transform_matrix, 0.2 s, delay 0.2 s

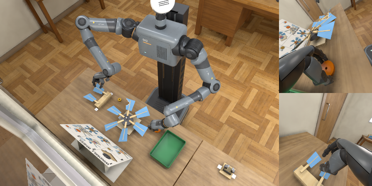R 414 -330 173, 36 -11 -93, 14 -98 16, 12, tips 17 27 124, 25 66 125, 6 44 75, -13 40 67. L 442 170 17, 0 -1 -100, -35 94 -1, 53, tips 17 -11 124, 26 -79 125, 6 -80 125, -14 -42 56. Base. Camera 948 499 1397, -42 -36 -83, -52 85 -10
right matrix: 0.925 0.135 0.355 0.414 0.184 -0.977 -0.107 -0.330 0.333 0.164 -0.929 0.173; gripper: 0.012; thumb: 0.017 0.027 0.124; index: 0.025 0.066 0.125; middle: 0.006 0.044 0.075; ring: -0.013 0.040 0.067
left matrix: -0.938 -0.346 -0.004 0.442 -0.346 0.938 -0.013 0.170 0.008 -0.011 -1.000 0.017; gripper: 0.053; thumb: 0.017 -0.011 0.124; index: 0.026 -0.079 0.125; middle: 0.006 -0.080 0.125; ring: -0.014 -0.042 0.056
base: 0.000 0.000 0.000

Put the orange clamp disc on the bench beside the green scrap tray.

right matrix: 0.925 0.135 0.355 0.414 0.184 -0.977 -0.106 -0.330 0.333 0.164 -0.929 0.173; index: 0.025 0.067 0.124; middle: 0.006 0.043 0.074; ring: -0.013 0.040 0.066
left matrix: -0.929 -0.369 0.026 0.442 -0.369 0.929 0.001 0.171 -0.025 -0.008 -1.000 0.053; gripper: 0.064; thumb: 0.017 -0.005 0.124; index: 0.028 -0.088 0.125; middle: 0.006 -0.087 0.125; ring: -0.014 -0.041 0.060
